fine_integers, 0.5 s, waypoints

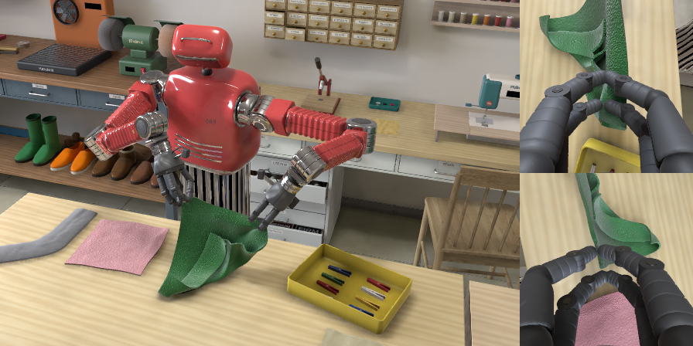R 499 220 192, 18 55 -82, 97 2 23, 0, tips 17 -18 145, 18 -1 144, -18 4 147, -18 -5 148. L 456 450 174, 21 -51 -83, -97 -18 -13, 0, tips 18 4 146, 18 -5 147, -18 -12 144, -18 5 143. Camera 1613 1100 1074, -76 -43 -49, -50 87 2
49942,22037,19175,-18807,-20491,-8044,17,1687,-1757,14488,1842,-140,14423,-1842,443,14737,-1842,-464,14758,45556,45032,17426,21040,-18148,7511,0,1849,367,14621,1842,-537,14738,-1842,-1182,14404,-1842,533,14280

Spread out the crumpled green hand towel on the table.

48771,22001,21497,-18941,-20327,-7946,0,1799,787,13225,1842,-3452,11830,-1842,-3601,11590,-1842,3599,11595,44802,45286,19921,20425,-19000,7390,0,1849,-2387,12714,1842,3614,11572,-1842,2042,12431,-1842,-2465,12325
